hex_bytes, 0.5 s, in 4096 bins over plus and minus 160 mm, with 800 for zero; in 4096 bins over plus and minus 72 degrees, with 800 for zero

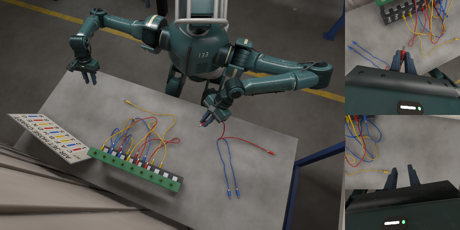R -436 902 586, -6 95 -32, -98 0 21, 28. L 109 856 342, -44 85 -29, -52 2 85, 12. Base. Camera 1935, -3 91 40, 100 3 0

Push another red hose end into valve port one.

800800800800800800BDD85A7EDDA897C85A5C7FFF800800800
